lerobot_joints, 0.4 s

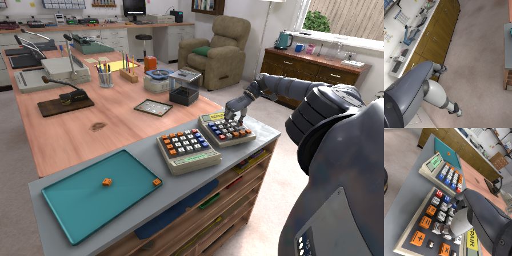R joints 109 124 -112 74 126 -78 -90, 197 -663 62, 10 7 -99, 83 55 12, 30, tips 15 15 124, 15 78 126, 7 43 73, -10 41 64, -22 39 57. L joints 87 51 -61 120 68 -99 61, 503 197 294, 0 0 -100, -100 0 0, 96, tips 15 12 123, 21 -106 124, 4 -106 125, -13 -107 122, -28 -104 102. Torso joints 617. Base. Camera 255 123 534, 13 -83 -55, -98 -19 6
{"right_j1.pos": 108.5, "right_j2.pos": 124.5, "right_j3.pos": -112.3, "right_j4.pos": 74.1, "right_j5.pos": 126.3, "right_j6.pos": -77.5, "right_j7.pos": -90.2, "right_grip.pos": 32, "right_thumb_x.pos": 15.1, "right_thumb_y.pos": 15.2, "right_thumb_z.pos": 124.3, "right_index_x.pos": 15.2, "right_index_y.pos": 78.1, "right_index_z.pos": 125.6, "right_middle_x.pos": 6.6, "right_middle_y.pos": 43.2, "right_middle_z.pos": 73.4, "right_ring_x.pos": -9.9, "right_ring_y.pos": 40.9, "right_ring_z.pos": 64.4, "right_little_x.pos": -21.8, "right_little_y.pos": 39.5, "right_little_z.pos": 57.4, "left_j1.pos": 87.3, "left_j2.pos": 51.3, "left_j3.pos": -60.5, "left_j4.pos": 120.2, "left_j5.pos": 67.8, "left_j6.pos": -98.8, "left_j7.pos": 60.8, "left_grip.pos": 100, "left_thumb_x.pos": 15.1, "left_thumb_y.pos": 12.0, "left_thumb_z.pos": 123.1, "left_index_x.pos": 21.1, "left_index_y.pos": -105.7, "left_index_z.pos": 124.2, "left_middle_x.pos": 4.0, "left_middle_y.pos": -106.2, "left_middle_z.pos": 125.3, "left_ring_x.pos": -12.5, "left_ring_y.pos": -106.9, "left_ring_z.pos": 121.5, "left_little_x.pos": -28.1, "left_little_y.pos": -104.4, "left_little_z.pos": 102.2, "t1.pos": 617.2, "forward.pos": 0.0, "left.pos": 0.0, "turn_left.pos": 0.0}

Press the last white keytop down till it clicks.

{"right_j1.pos": 111.4, "right_j2.pos": 123.2, "right_j3.pos": -117.5, "right_j4.pos": 70.6, "right_j5.pos": 127.1, "right_j6.pos": -76.3, "right_j7.pos": -93.2, "right_grip.pos": 31, "right_thumb_x.pos": 15.0, "right_thumb_y.pos": 15.9, "right_thumb_z.pos": 124.3, "right_index_x.pos": 15.2, "right_index_y.pos": 77.8, "right_index_z.pos": 125.6, "right_middle_x.pos": 6.6, "right_middle_y.pos": 43.2, "right_middle_z.pos": 73.7, "right_ring_x.pos": -9.9, "right_ring_y.pos": 39.9, "right_ring_z.pos": 65.8, "right_little_x.pos": -21.3, "right_little_y.pos": 39.5, "right_little_z.pos": 59.5, "left_j1.pos": 87.7, "left_j2.pos": 50.1, "left_j3.pos": -60.9, "left_j4.pos": 119.6, "left_j5.pos": 67.5, "left_j6.pos": -99.4, "left_j7.pos": 61.1, "left_grip.pos": 100, "left_thumb_x.pos": 15.1, "left_thumb_y.pos": 12.0, "left_thumb_z.pos": 123.1, "left_index_x.pos": 21.1, "left_index_y.pos": -105.7, "left_index_z.pos": 124.2, "left_middle_x.pos": 4.0, "left_middle_y.pos": -106.2, "left_middle_z.pos": 125.3, "left_ring_x.pos": -12.5, "left_ring_y.pos": -106.9, "left_ring_z.pos": 121.5, "left_little_x.pos": -28.1, "left_little_y.pos": -104.4, "left_little_z.pos": 102.2, "t1.pos": 616.5, "forward.pos": -0.1, "left.pos": 0.0, "turn_left.pos": 0.0}
